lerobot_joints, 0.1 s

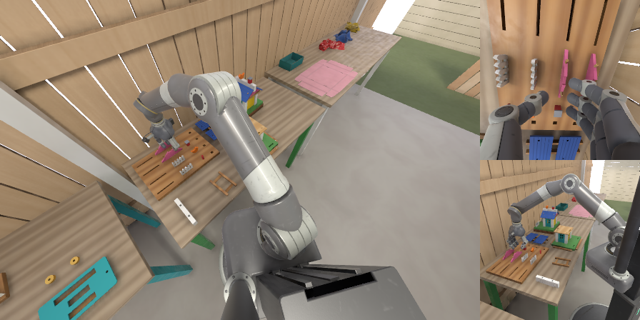R joints -23 49 22 76 -38 62 -7, 614 405 121, 8 5 -100, 77 63 9, 34, tips 0 -33 176, 30 24 178, 0 24 178, -30 24 178. Torso joints 797. Base. Camera 8 143 812, 53 -11 -84, -20 -98 0
{"j1.pos": -22.6, "j2.pos": 48.9, "j3.pos": 22.2, "j4.pos": 76.3, "j5.pos": -38.0, "j6.pos": 62.4, "j7.pos": -7.0, "grip.pos": 22, "thumb_x.pos": 0.0, "thumb_y.pos": -33.4, "thumb_z.pos": 175.9, "index_x.pos": 30.3, "index_y.pos": 24.2, "index_z.pos": 178.1, "middle_x.pos": 0.0, "middle_y.pos": 23.7, "middle_z.pos": 178.1, "ring_x.pos": -30.3, "ring_y.pos": 23.9, "ring_z.pos": 178.1, "t1.pos": 796.9, "forward.pos": 0.0, "left.pos": 0.0, "turn_left.pos": 0.0}

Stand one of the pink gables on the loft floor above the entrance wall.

{"j1.pos": -25.3, "j2.pos": 51.2, "j3.pos": 20.7, "j4.pos": 74.3, "j5.pos": -37.4, "j6.pos": 60.5, "j7.pos": -0.4, "grip.pos": 18, "thumb_x.pos": 0.0, "thumb_y.pos": -27.4, "thumb_z.pos": 174.4, "index_x.pos": 30.3, "index_y.pos": 19.8, "index_z.pos": 177.1, "middle_x.pos": 0.0, "middle_y.pos": 19.7, "middle_z.pos": 177.1, "ring_x.pos": -30.3, "ring_y.pos": 19.4, "ring_z.pos": 177.1, "t1.pos": 797.0, "forward.pos": 0.0, "left.pos": 0.0, "turn_left.pos": 0.0}
